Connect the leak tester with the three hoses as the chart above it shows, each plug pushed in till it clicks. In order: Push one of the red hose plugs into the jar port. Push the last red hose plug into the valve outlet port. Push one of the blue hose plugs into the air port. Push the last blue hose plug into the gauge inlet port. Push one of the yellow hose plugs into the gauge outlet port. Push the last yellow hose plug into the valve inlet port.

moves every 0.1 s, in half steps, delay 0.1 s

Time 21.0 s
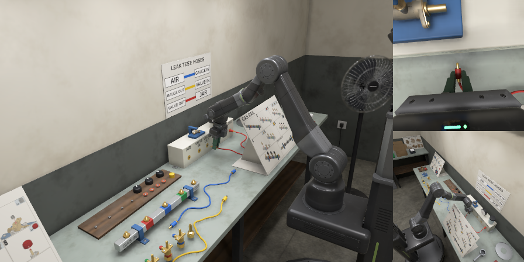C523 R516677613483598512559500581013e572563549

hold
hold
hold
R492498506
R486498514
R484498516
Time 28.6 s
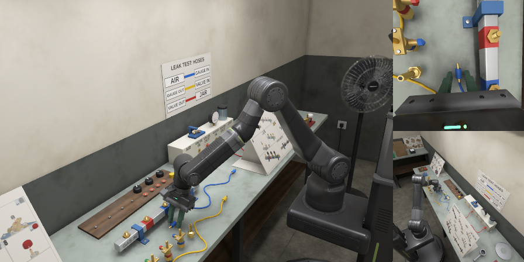C523 R470686473476597490420487558029e554569486

hold
hold
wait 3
R502476501
R503450503
R508426509500504500500
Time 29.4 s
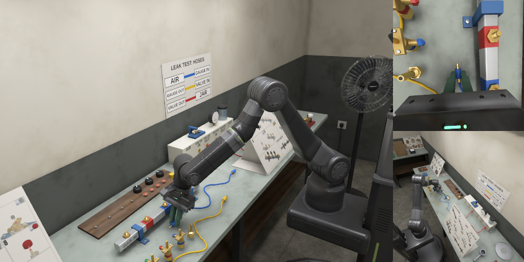C523 R469683473476597490420486558013e556567487

R513416519500510500500
R521412537498520499500
R533416554498530499500
R544428572498540499500
R552442584498546496500
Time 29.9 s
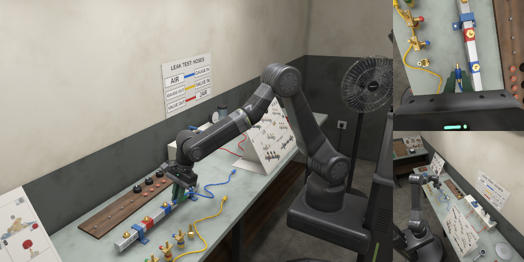C523 R475661483475597493432487572013e571556494

R557460590498550496500
R560474596497552497500
R565484597497552497500
R564490598497550497500
R564498598497550497500
